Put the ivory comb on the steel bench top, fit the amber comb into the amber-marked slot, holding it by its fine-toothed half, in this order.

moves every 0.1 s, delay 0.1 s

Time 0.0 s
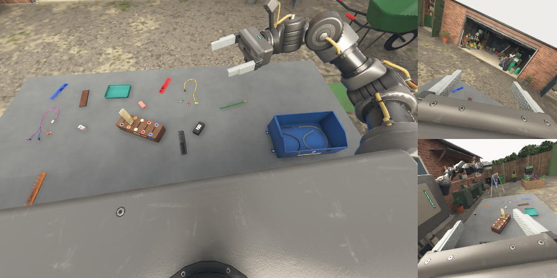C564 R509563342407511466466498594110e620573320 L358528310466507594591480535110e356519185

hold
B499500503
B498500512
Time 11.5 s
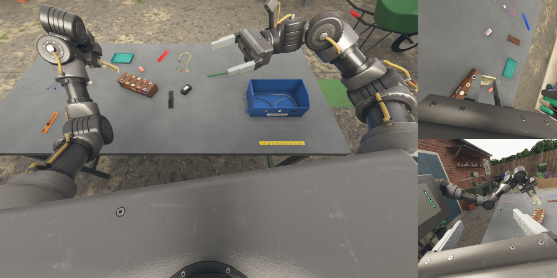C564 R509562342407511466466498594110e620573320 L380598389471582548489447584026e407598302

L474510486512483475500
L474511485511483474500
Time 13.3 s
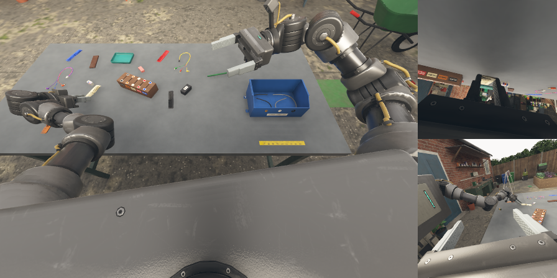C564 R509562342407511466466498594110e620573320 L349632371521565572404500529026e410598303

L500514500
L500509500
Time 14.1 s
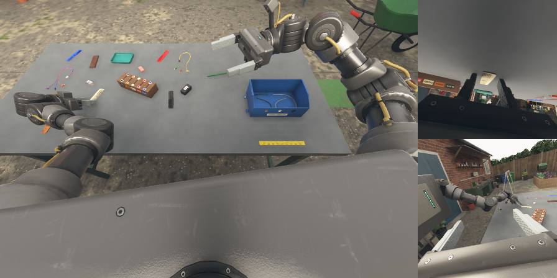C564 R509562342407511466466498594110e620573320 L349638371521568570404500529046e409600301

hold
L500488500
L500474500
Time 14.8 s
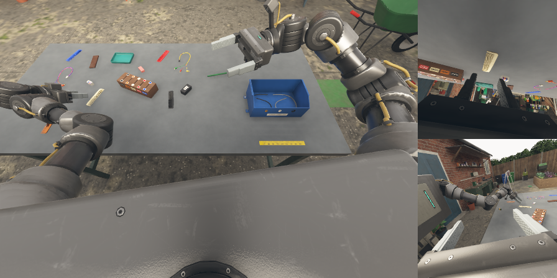C564 R509563342407511466466498594110e620573320 L349623370520569570404500528046e409597303

L464492458494494501500
L462498456493493500500
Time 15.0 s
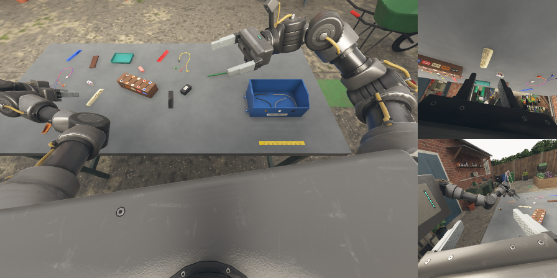C564 R509563342407510466466498594110e619573320 L343618364517571568403500524049e405597302

L461500454493493501500
L461501454493493501500
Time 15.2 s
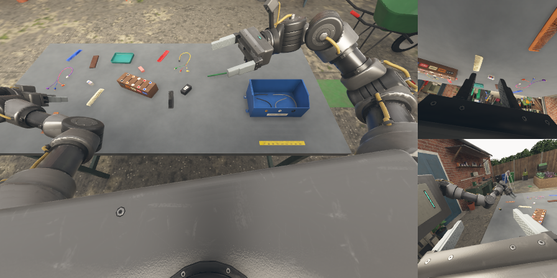C564 R509562342407511466466498594110e620573320 L335618355514575565402501519049e400598299

L462501454493492501500
L464503457493492501500
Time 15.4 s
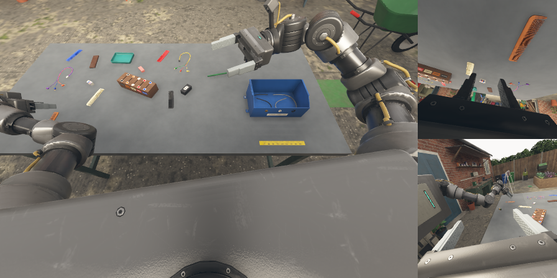C564 R509562342407511466466498594110e620573320 L327618345509578562401501514049e394599295

L471517471495494501500
L481532486497496501500
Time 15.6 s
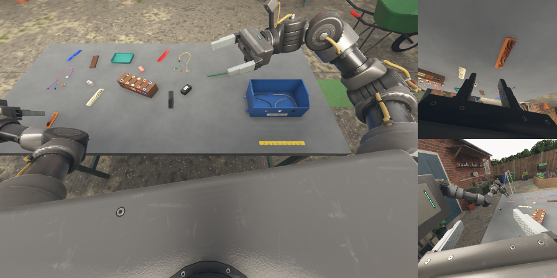C564 R509562342407511466466498594110e620573320 L319619335505581558400501508049e389600290

L492534498
L498526504
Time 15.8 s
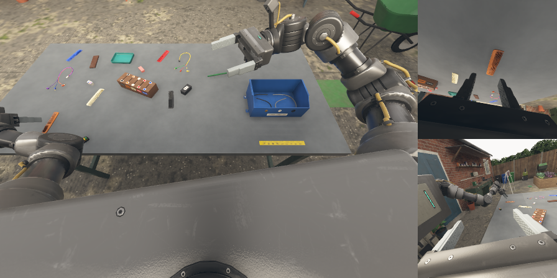C564 R509562342407511466466498594110e620573321 L315625332503582557400501505049e386601287

L501514504
L501505501
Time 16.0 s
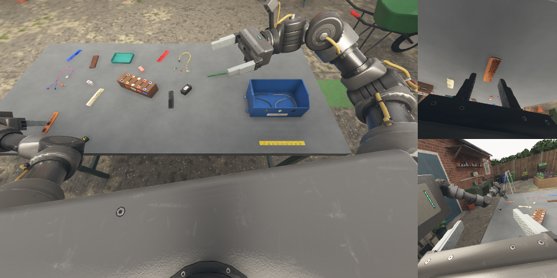C564 R509563342407511466466498594110e620573320 L314631333503582556400500505049e387603286

hold
hold
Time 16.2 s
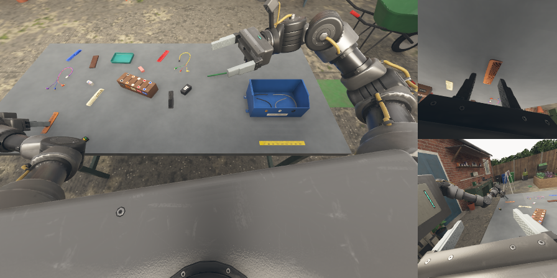C564 R509563342407511466466498594110e620573320 L314632333503583556400500504049e387603285

hold
L500501500
L499503500
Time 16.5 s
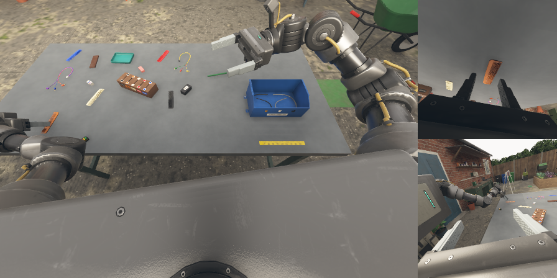C564 R509563342407511466466498594110e620573320 L314632333503583556400500504049e387603285

L498505500
L498505500500499500500
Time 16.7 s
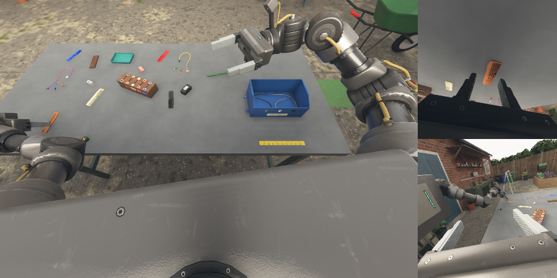C564 R509562342407511466466498594110e620573320 L314633333503583556400500504049e387603285

L498505500500499500497
L499506501
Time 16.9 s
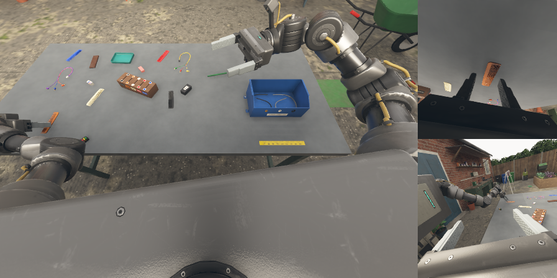C564 R509562342407511466466498594110e620573320 L314634333502583556400500504049e387603285

L499505500
L499505500500499500500
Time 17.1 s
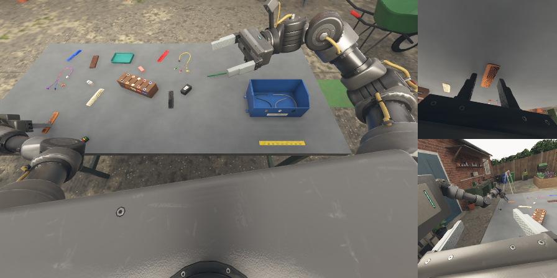C564 R509562342407511466466498594110e620573320 L313636333502583556400500504046e387604285

L498505500
L499506501
